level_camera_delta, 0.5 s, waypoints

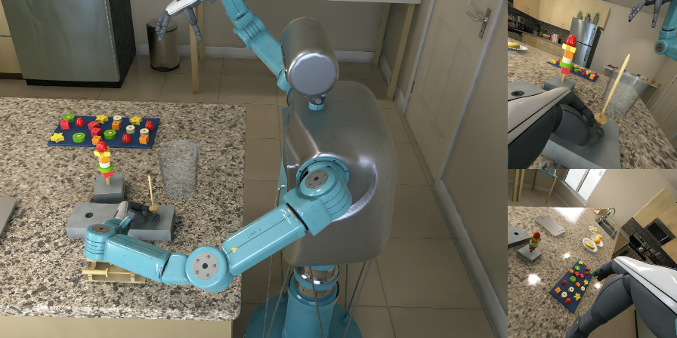R -200 607 1402, 0 100 0, -100 0 -1, 96, tips 15 -12 123, 21 106 124, 4 106 125. L -244 939 978, 72 49 49, 57 -1 -82, 0, tips 17 -36 124, 17 -57 125, 7 -45 63. Base. Camera 991, 2 62 79, 100 -4 0

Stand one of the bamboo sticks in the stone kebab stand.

R500500500 L476486482498501503507t499507500i499493500m500501502 B500500500
